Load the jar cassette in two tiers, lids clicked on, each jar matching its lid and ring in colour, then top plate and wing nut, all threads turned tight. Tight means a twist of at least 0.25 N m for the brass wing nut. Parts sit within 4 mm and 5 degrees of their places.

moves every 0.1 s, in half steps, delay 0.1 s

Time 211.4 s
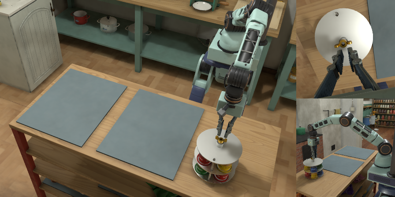C544 R578749465499600498408500540009e611656545

hold
R501500498
R510500492
R519500481500496500500
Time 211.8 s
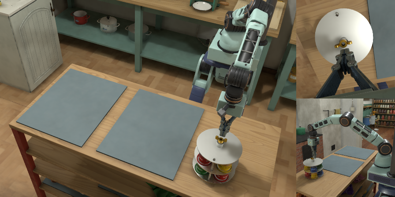C544 R578749465499600498408500540000e611656545

R521502466502482501500
R514502454502466501500
R491502453500460500500
R473500456498458499500
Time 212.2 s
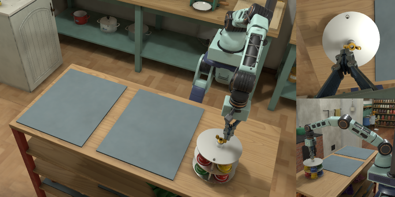C544 R581749459498600499404499527000e611662541

R453502476500456500500
R447500496499456502500
R447500517499458502500
R461500537500458500500
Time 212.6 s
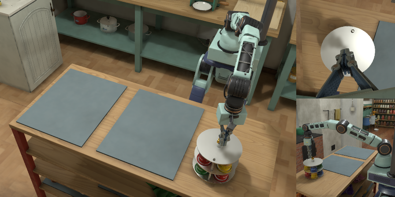C544 R574749453499600499400499495000e602672537

R486500550499456502500
R504500554499458502500
R532498543500458500500
R547500526502458501500
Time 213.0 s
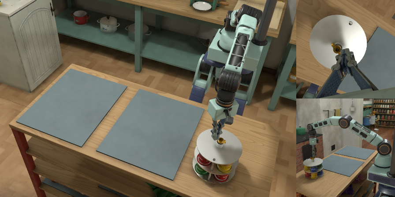C544 R570749462499600498407498463000e602660544

R555502505502456501500
R552500480502456501500
R534500460502458501500
R521502447500458500500
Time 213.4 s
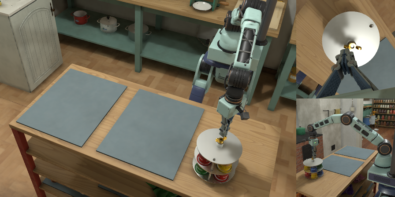C544 R579749464499600499424498435000e605656546

R491502450500458500500
R468502460500458500500
R452500475497458501500
R445502497497458501500
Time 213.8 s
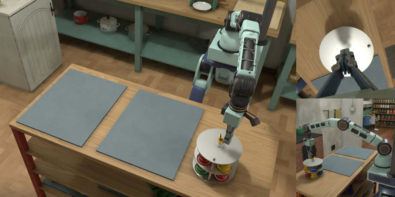C544 R579750454499600500448499415000e602668539

R454500521500458500500
R460500539499458502500
R486500550499458502500
R510498553501458503500e513436536
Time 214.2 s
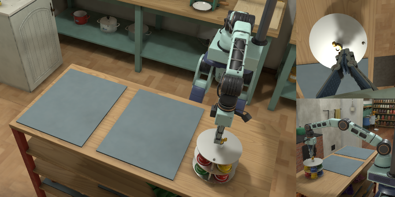C544 R570750457499600499478498403000e596666541

R529500545503456502500e520450529
R548498525502456501500
R554500500503458499500
R553500478501458498500
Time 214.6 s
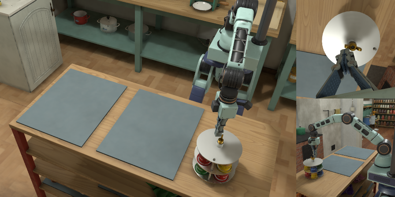C544 R574750466498600498510498401000e599655548

R534502460502458501500
R515502448500458500500
R496502446498456499500
R467504459500456500500
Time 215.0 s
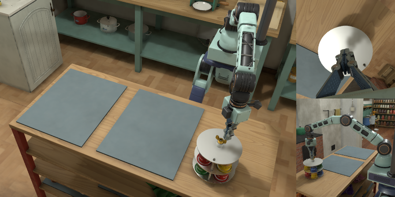C544 R582750459499600499541500409000e600661543

R449502480499458502500
R444502499497458501500
R453498523497458501500
R467498539499462502500
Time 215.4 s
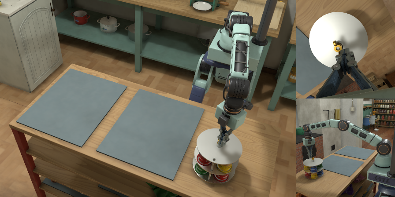C544 R574750454499600499568500427000e594670540

R475500537501476503500
R494500522502490501540
R509500494502498501540
R513500475501500498540
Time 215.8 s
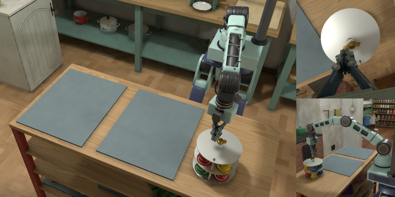C544 R569750460499600498581500441000e591663545

R515502472501502498540
R513502482500502500540
R510500492500500500528
hold
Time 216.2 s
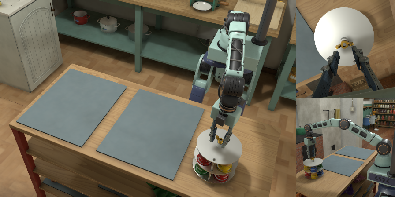C544 R572750455499600499581500441046e592668541

R498500499500500500500
R499500502
R505502508
R511508513502500501500
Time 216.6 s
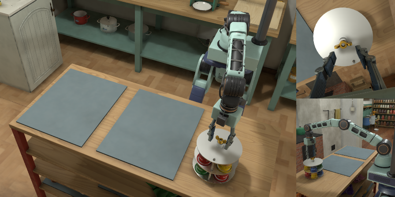C544 R572750455499600499581500441060e592669541

R515510518503500499500
R515510518
R511506516
R506502509502500501470
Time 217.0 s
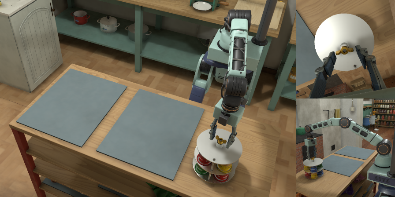C544 R575752458499600500581501441060e593665543

R502502504
hold
hold
hold
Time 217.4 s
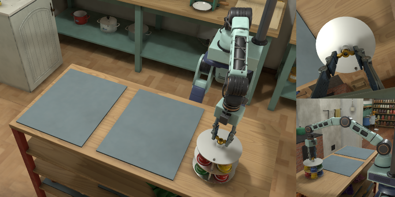C544 R575753460499600501581502441047e594663543

hold
R501500498499550497500
R501500498499600497500
R501500498500618500500
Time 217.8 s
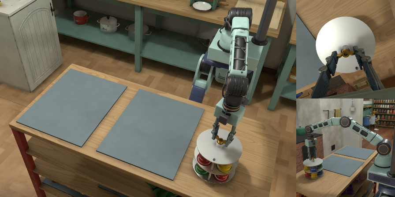C544 R575753460499600501571501430046e594664543

R501500498500620500500
R501500498500618500500e525500497
R501500498499620502500
R501500498499618502500
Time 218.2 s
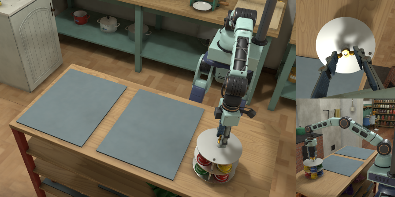C544 R575753459500600501490501401046e599664542

R501500498500620500500
R500500500500620500500
R500500500500618500500
R500500500500620500500
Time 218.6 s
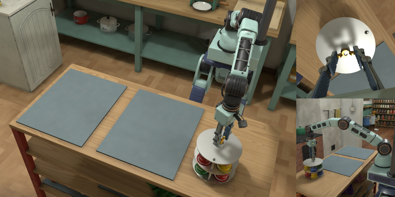C544 R575753459500600501416500446046e603665541

R500500500500620500500
R500500500500618500500e526508492
R500500500500620500500
R500500500502620501500
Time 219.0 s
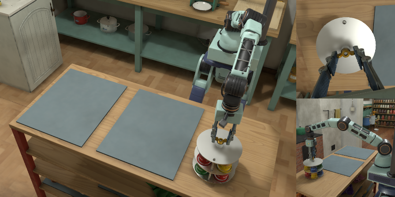C544 R575753459500600500405500532046e607666539

R500500500502618501500
R502500501500618500500
R502500501500620500500
R502500501502620501500
